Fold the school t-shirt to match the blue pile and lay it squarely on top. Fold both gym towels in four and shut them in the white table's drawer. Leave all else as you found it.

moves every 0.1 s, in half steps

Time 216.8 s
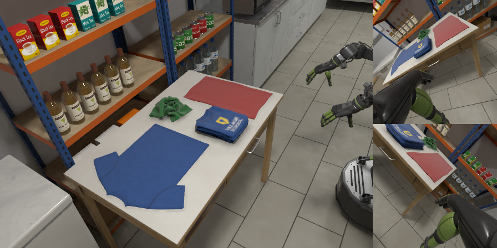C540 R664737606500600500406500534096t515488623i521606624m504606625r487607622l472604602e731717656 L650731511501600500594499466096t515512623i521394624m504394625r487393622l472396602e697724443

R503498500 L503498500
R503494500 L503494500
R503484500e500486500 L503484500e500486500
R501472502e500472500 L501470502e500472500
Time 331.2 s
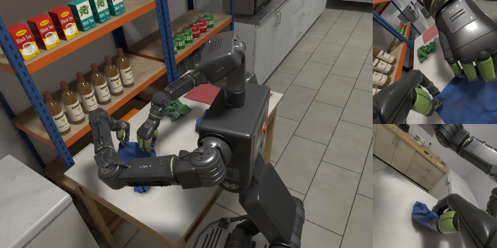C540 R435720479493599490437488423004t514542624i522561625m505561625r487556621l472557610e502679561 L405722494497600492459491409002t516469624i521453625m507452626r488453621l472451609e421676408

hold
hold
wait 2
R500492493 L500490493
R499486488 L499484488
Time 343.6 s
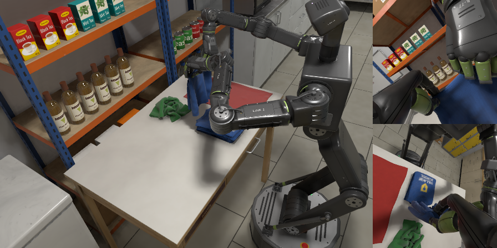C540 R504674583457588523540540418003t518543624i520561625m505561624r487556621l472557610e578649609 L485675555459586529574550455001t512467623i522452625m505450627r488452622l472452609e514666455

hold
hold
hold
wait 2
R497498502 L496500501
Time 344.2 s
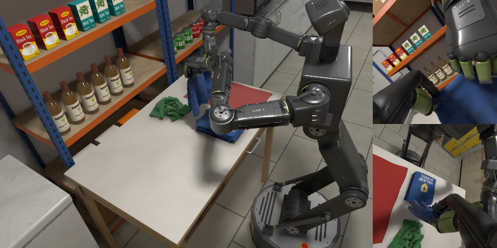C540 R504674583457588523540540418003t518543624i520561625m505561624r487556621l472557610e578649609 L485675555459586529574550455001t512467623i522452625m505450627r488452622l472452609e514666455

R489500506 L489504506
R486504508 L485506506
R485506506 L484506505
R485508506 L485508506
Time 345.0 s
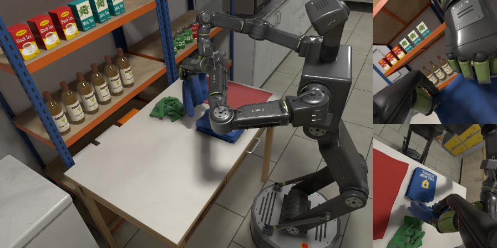C540 R497678586458588522540540418003t518543624i520561625m505561624r487556621l473557610e573649604 L478679558459586529574550455001t512467623i522452625m505450627r488452622l472452609e514668458

R494516502 L494518502
R500520500 L499520498
R505524496 L502524496
R506528495 L506528495
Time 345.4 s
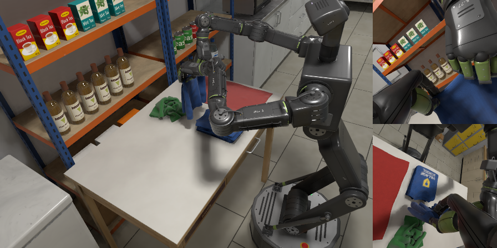C540 R496682586458588522540540418003t518543624i520561625m505561624r487556621l473557610e573652605 L477684559459586529574550455001t511467623i522452625m505450627r488452622l472452609e514671457

R508530494 L510532493
R512530493 L510532490e502510489
R514528492 L510528490e502510489
R517524490 L516522488
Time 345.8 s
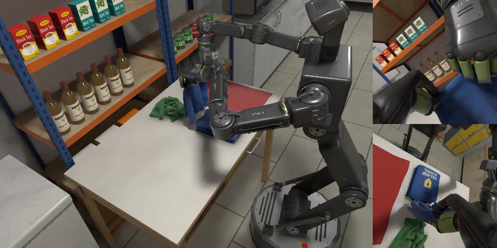C540 R497689585457588523540541418003t518543624i520561625m505561624r487556621l473557610e575656607 L478690557459586529574550455001t511467623i522452625m505450627r488452622l472452609e515674455

R522522486 L521522484
R527520482 L526518481
R530520480e516512518 L529520478
R533518478 L532520479
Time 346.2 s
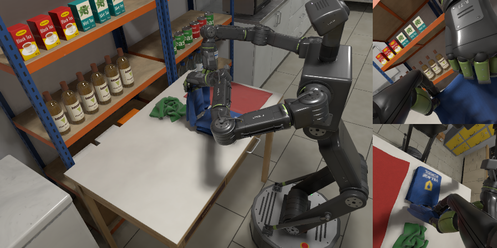C540 R502694581457588523540541418003t518543624i520561625m505561624r487556621l473557610e578659611 L483695554459586529574550455001t511467623i522452625m505450627r488452622l472452609e516677452

R533518478 L532518479
R533520478 L530520477
R532520479 L529520478
R530522480 L528522481
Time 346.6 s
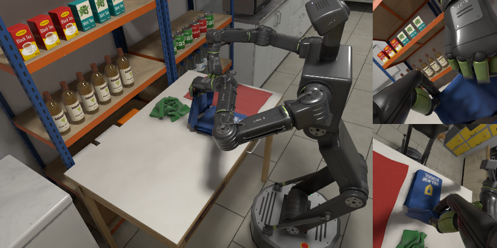C540 R508698577457587523539541418003t518543624i520561625m505561624r487556621l473557610e582663614 L490700550459586530574550455001t511467623i522452625m505450627r488452622l472452609e517681448

R530524480 L528522481
R530524480 L528524481e505510486
R531524482502502499500 L527524480
R530524480 L526524481
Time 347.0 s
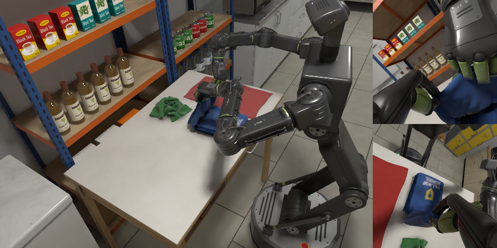C540 R514704573457587523539541418003t518543624i520561625m505561624r487556621l473557610e585666617 L495705546459586530574550455001t511467623i522452625m505450627r488452622l472452609e518684445

R530524480 L528524481
R528524481 L528524481
R530524483 L527524480
R528524481 L526522481
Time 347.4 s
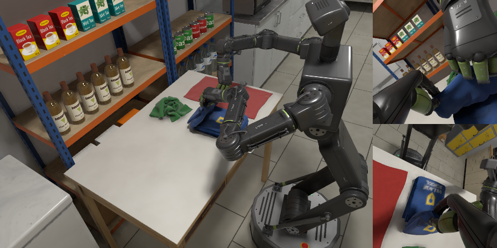C540 R520709569458587524539541418003t518543624i520561625m505561624r487556621l473557610e587669618 L501711542459586530574550455001t511467623i522452625m505450627r488452622l472452609e520688441

R528524481 L527524482
R528522481e514510509 L527524482
R530522480e514510509 L527524482
R528522481e512510506 L526522481e506508488
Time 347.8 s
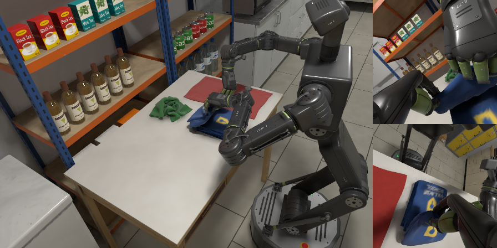C540 R525715566457587523539541418003t518543624i520561625m505561624r487556621l473557610e590672619 L506716538459586530574550455001t511467623i522452625m505450627r488452622l472452609e522692439

R527522482 L526522481
R528522484 L524520482
R528522481 L525522484
R527520482 L525520484
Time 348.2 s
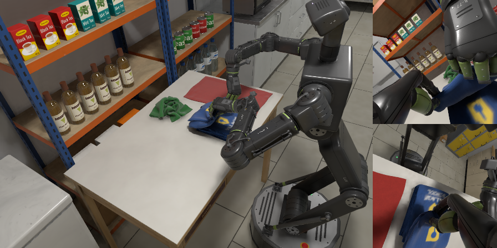C540 R530720562458587523539541418003t518543624i520561625m505561624r487556621l473557610e592674620 L512721535459586530574550455001t511467623i522452625m505450627r488452622l472452609e524694436

R525520484 L522520483
R525520484 L522518483
R525518484 L524518485
R525516484 L522518486
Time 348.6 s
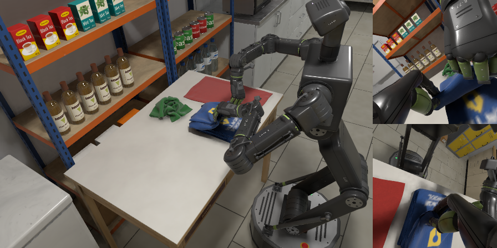C540 R535724559458587523539541418003t518543624i520561625m505561624r487556621l473557610e593677620 L516725531459586530574550455001t511467623i522452625m505450627r488452622l472452609e526698434

R525518486 L521518484e507504492
R523516488 L519516486
R520514487 L518514487
R520514487 L519516488
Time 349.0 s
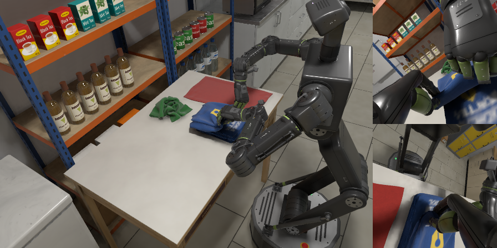C540 R539728556458587523539541418003t518543624i520561625m505561624r487556621l473557610e594679620 L520729529459586530574550455001t511467623i522452625m505450627r488452622l472452609e528699432

R520514487 L516514488
R517512490 L516512488
R517510490 L517512490
R516510491 L514510492
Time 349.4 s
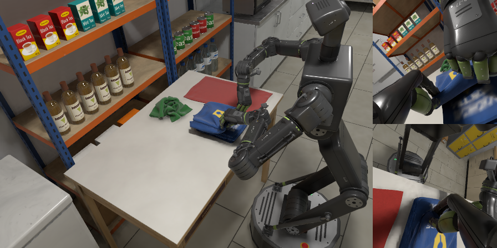C540 R542731554458587523539541418003t518543624i520561625m505561624r487556621l473557610e595681620 L523732526459586530574550455001t511467623i522452625m505450627r488452622l472452609e530701430

R514510492 L511508492
R514508492 L511508492
R512506493 L510506493
L506502495
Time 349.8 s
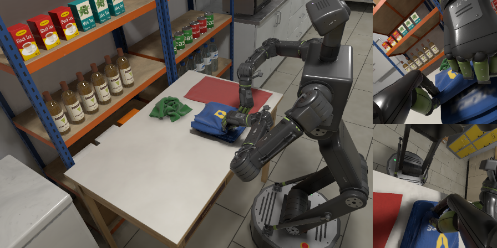C540 R544733552458587523539541418003t518543624i520561625m505561624r487556621l473557610e595682620 L526734525459586530574550455001t511467623i522452625m505450627r488452622l472452609e531703429

hold
hold
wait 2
R506500498500500503500 L503500498498498501500
R509500496 L505502496500498503500
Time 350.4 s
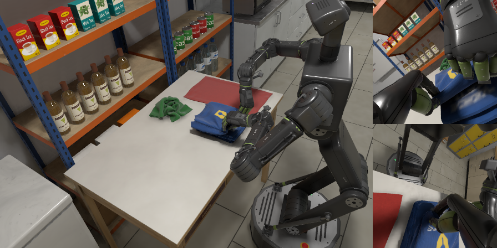C540 R545733552457587523539541418003t518543624i520561625m505561624r487556621l473557610e596683620 L526735525459586529574550455001t511467623i522452625m505450627r488452622l472452609e532703429

R512502496502500503500 L508502494501500504500
R511502494504500505500 L510504493502500506500
R512502493504502505500 L510504493502500506500
R512504493504502505500 L511504494505500506500
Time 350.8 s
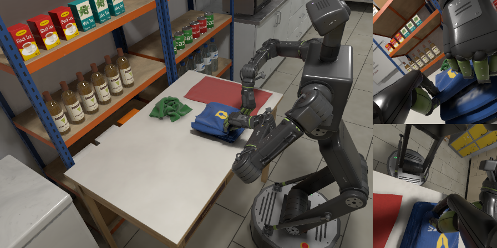C540 R546734551454585525538544419003t518543624i520561625m505561624r487556621l473557610e596683620 L527736524456585530572553456001t511467623i522452625m505449627r488452622l472452609e533705429

R515504494504500505500 L511504494505500506500
R515504494503500508500 L511504494505500506500
R512504493503500508500 L510504493504500505500
R511504494504500505500 L510506493504500505500e502502499
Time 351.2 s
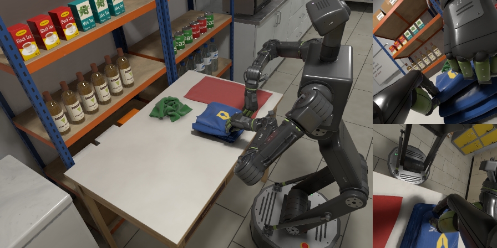C540 R548735550450582527536548420003t518543624i520561625m505560624r487556621l473557610e596684620 L529737523453582533570558458001t512467623i522452625m505449627r488452622l472452609e535707427

R509502496 L508504494
R509502496501502502500 L505502496501500504500
L503500498
hold
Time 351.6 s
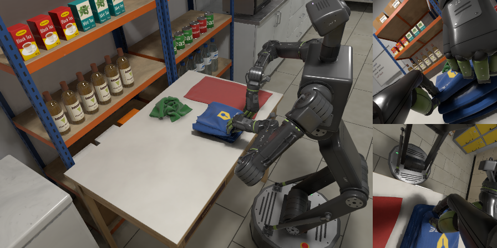C540 R549736550449581529535550421003t517543624i520561625m505560624r487556621l473557610e596685620 L530737522450580534568560458001t512467623i522452625m505449627r488452622l472452609e535707427

hold
Rt502527485i500484493m500493497r501498499l500502500 Lt507470487i497516492m500511493r499499500l500498500
R504498499t499510494i501494497m500500499r500505500l500507500 Lt505485495i499500499m499499496r499492500l498490501
Rt498488500i501505500m499507501r500512501l499512500 Lt504502500i500485501m498488499r499480502l499483501
Rt498481501i501509501m500509501r500512500l500509500 Lt503510501i499482501m498487499r500485500l500482500
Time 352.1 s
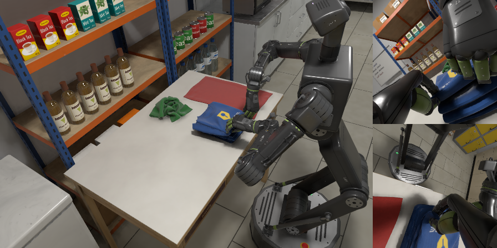C540 R549736550449581529535550421007t517541623i521562625m504563624r487562621l472564610e596685620 L530738522450580534568560458004t513465623i522446626m505444626r487444622l471443610e535707427

Rt498479501i500510501m500509501r500511500l500508500 Lt503513502i499482499m498486499r501491499
Rm500505500r500505500l500505499 L503496500i499488499m499490499r501494498l501494499
Rt500495500i500502500 Lt500503500i500496499m499495499l501496499
Rt500501500m500499500l500502500 Lm500499500r500496500
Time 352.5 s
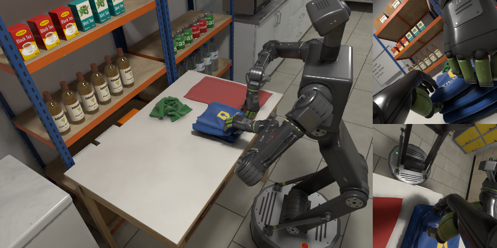C540 R549736550449581529535550420035t515521624i521571626m504571625r487572622l472572609e596685620 L530737522450580534568560458032t516477625i521429625m504430625r488431621l472430609e535707427

Rm500499500r500499500
Ll500499500
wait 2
R502496499
R503496498 L503496498
hold
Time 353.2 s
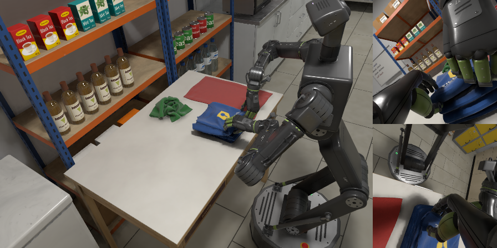C540 R549736550449581529535550420032t515523624i521571626m504570625r487571622l472573609e596685620 L530737522450580534568560458031t515476624i521430625m504431625r487430622l472428609e535707427

R504496499
R504496499 L505498496
R506496498 L506496495
R508494494 L510496493
